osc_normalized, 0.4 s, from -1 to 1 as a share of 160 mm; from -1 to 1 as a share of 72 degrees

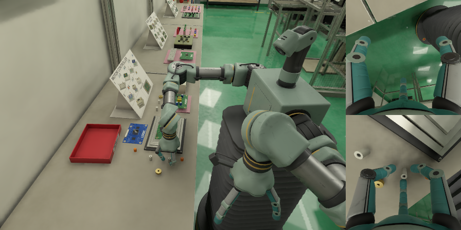R 460 -6 24, 0 0 -100, -98 19 0, 37, tips 0 -27 147, 23 13 146, -23 13 146. L 299 397 311, 0 0 -100, 0 -100 0, 142, tips 0 82 147, 71 -41 147, -71 -41 147. Base. Camera 504 694 823, -7 -79 -61, -100 7 1

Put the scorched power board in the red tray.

[-0.001, 0.001, 0.058, 0.000, 0.000, 0.000, 0.45, 0.000, 0.000, 0.000, 0.000, 0.000, 0.000, 0.000, 0.000, 0.000, 0.000, 0.000, 0.000, 0.000, 0.000, 0.000, -1.00, 0.000, 0.000, 0.000, 0.000, 0.000, 0.000, 0.000, 0.000, 0.000, 0.000, 0.000, 0.000]
